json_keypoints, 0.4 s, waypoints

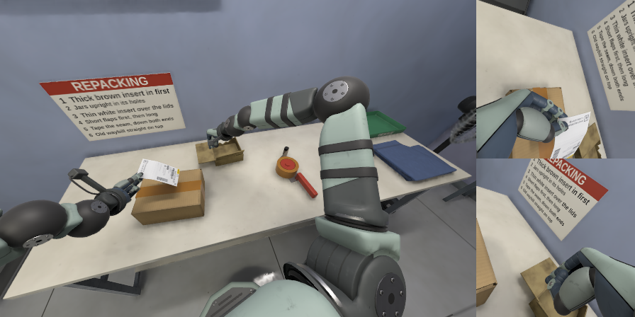R 621 -189 193, 11 23 -97, 99 8 13, 0, tips 19 37 68, 14 41 105, 5 37 62, -8 34 56. L 550 80 243, 66 -74 -16, -39 -51 77, 0, tips 13 -34 104, 20 -44 105, 4 -40 104, -8 -37 46. Base. Head -30 46. Camera 125 -40 647, 60 -34 -72, -49 -87 0
{"right": {"points": [607.8, -215.9, 309.0, 611.2, -189.4, 191.6, 631.0, -187.7, 194.2], "thumb": [18.7, 37.0, 67.6], "index": [14.3, 40.8, 104.8], "middle": [5.2, 36.7, 62.5], "ring": [-8.4, 33.8, 55.8]}, "left": {"points": [470.9, 168.7, 262.6, 545.9, 75.2, 250.9, 553.7, 85.5, 235.6], "thumb": [13.0, -34.1, 103.8], "index": [20.2, -43.5, 105.3], "middle": [4.2, -40.3, 104.4], "ring": [-8.3, -36.5, 46.4]}, "base": [0.0, 0.0, 0.000], "head": [-0.517, 0.802]}

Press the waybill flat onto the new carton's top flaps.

{"right": {"points": [544.4, -166.8, 315.5, 557.8, -133.1, 200.7, 576.1, -127.2, 206.3], "thumb": [17.4, 37.2, 67.4], "index": [14.3, 40.1, 104.9], "middle": [5.5, 36.3, 63.0], "ring": [-8.4, 33.9, 55.1]}, "left": {"points": [471.0, 167.7, 228.8, 545.0, 73.5, 217.4, 553.0, 83.7, 202.2], "thumb": [12.8, -51.2, 95.6], "index": [17.3, -34.9, 101.2], "middle": [4.6, -31.5, 99.2], "ring": [-8.2, -36.1, 46.8]}, "base": [0.2, 0.0, 0.000]}
